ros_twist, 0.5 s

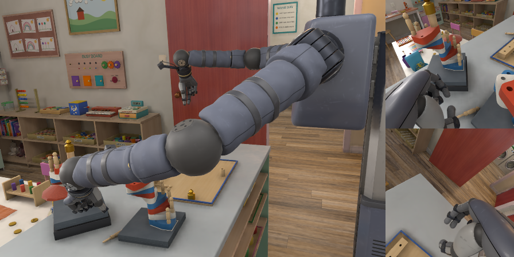R 675 -326 284, -3 9 -100, 26 -96 -10, 30, tips 15 25 125, 24 70 125, 6 69 125, -10 41 65, -22 39 59. L 589 370 113, -11 -41 -91, -97 25 0, 8, tips 18 -30 106, 18 -64 108, 6 -44 74, -10 -40 66, -21 -39 60. Base. Camera -8 925 541, 45 -86 -26, -89 -45 -5

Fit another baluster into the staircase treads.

right_twist: {linear: {x: 0.000, y: 0.000, z: 0.000}, angular: {x: 0.00, y: 0.00, z: 0.00}}
right_gripper: {position: 0.030}
right_thumb: {thumb_x: 0.000, thumb_y: 0.000, thumb_z: 0.000}
right_index: {index_x: 0.000, index_y: 0.000, index_z: 0.000}
right_middle: {middle_x: 0.000, middle_y: 0.000, middle_z: 0.000}
right_ring: {ring_x: 0.000, ring_y: 0.000, ring_z: 0.000}
right_little: {little_x: 0.000, little_y: 0.000, little_z: 0.000}
left_twist: {linear: {x: 0.001, y: -0.028, z: -0.141}, angular: {x: 0.00, y: 0.00, z: 0.00}}
left_gripper: {position: 0.008}
left_thumb: {thumb_x: 0.000, thumb_y: 0.000, thumb_z: 0.000}
left_index: {index_x: 0.000, index_y: 0.000, index_z: 0.000}
left_middle: {middle_x: 0.000, middle_y: 0.000, middle_z: 0.000}
left_ring: {ring_x: 0.000, ring_y: 0.000, ring_z: 0.000}
left_little: {little_x: 0.000, little_y: 0.000, little_z: 0.000}
cmd_vel: {linear: {x: 0.000, y: 0.000}, angular: {z: 0.000}}
